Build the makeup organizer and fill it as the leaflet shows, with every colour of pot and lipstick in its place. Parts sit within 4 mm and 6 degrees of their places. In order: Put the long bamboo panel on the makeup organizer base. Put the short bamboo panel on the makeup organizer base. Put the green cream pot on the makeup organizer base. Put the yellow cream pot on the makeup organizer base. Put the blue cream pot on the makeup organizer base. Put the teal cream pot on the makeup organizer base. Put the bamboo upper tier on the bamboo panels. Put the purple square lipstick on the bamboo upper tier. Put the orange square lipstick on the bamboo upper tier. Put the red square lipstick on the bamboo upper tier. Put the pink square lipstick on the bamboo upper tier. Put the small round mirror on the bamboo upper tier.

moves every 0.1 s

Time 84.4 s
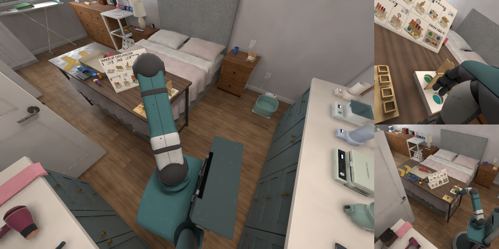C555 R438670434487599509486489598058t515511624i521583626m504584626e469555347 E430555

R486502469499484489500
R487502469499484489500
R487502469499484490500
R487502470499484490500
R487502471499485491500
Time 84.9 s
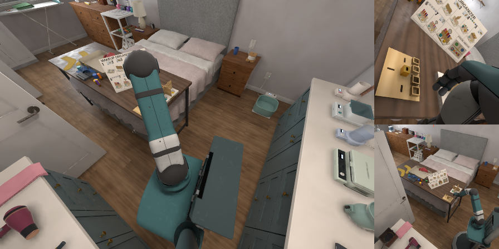C555 R433672418504600507457495590058t515511624i521583626m504584626e466550341 E430555

R489502473500486491500
R491501478500488493500
R494501485500492495500
R496501493499496498500
hold
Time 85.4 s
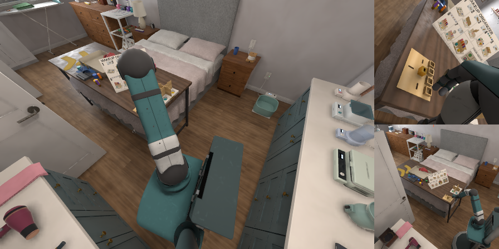C555 R430672410512599508444500583058t515511624i521583626m504584626e464548337 E430555

hold
hold
hold
B506500500
B516500499
B529500498
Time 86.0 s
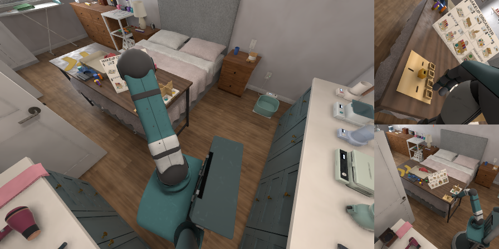C555 R429672410511599508444500583058t515511624i521583626m504584626e464548337 E430555

B541500498
B551500497
B558500496
B564500496
R500500500 B568500496
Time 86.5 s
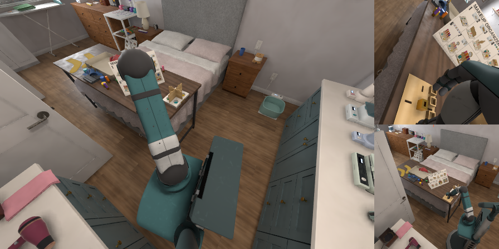C555 R430672410511599508444500583058t515511624i521583626m504584626e467548336 E430555

B569500495
B568499495
B565499496
B560500498
B551500499
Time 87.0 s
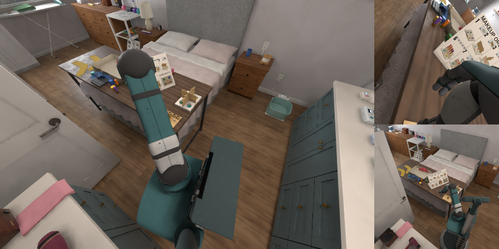C555 R430672410512599508444500583058t515511624i521583626m504584626e464548337 E430555

B542500498
B531500498
B519500499
B508500499
B505500499
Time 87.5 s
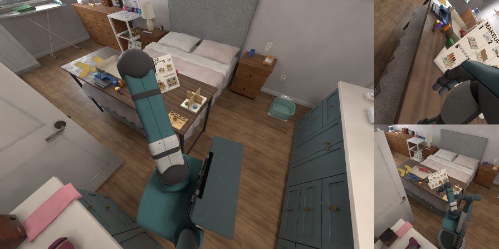C555 R430672410512599508444500583058t515511624i521583626m504584626e464548337 E430555

B510500497
B519500495
B527500492
B534500490
B540499487
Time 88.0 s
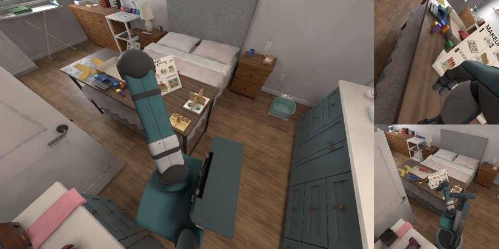C555 R430672410511599508444500583058t515511624i521583626m504584626e465548337 E430555

B547499486
B553499485
B558499485
B563499482
B567499481
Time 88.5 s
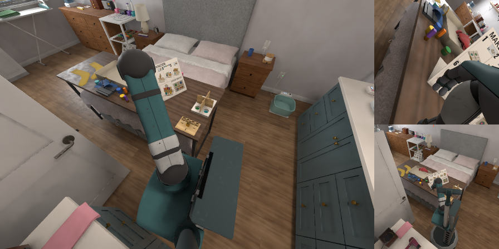C555 R430672410511599508444500583058t515511624i521583626m504584626e466548336 E430555

B570499480
R500500501500500500500 B573498479
B575498478
B576498479
B576498480
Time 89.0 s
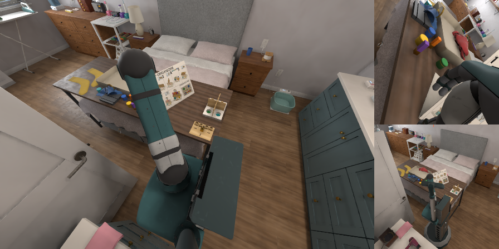C555 R430672410512599508444500583058t515511624i521583626m504584626e464548337 E430555

B575498479
B574498479
B572499480
B569499481
R500500499 B566499481
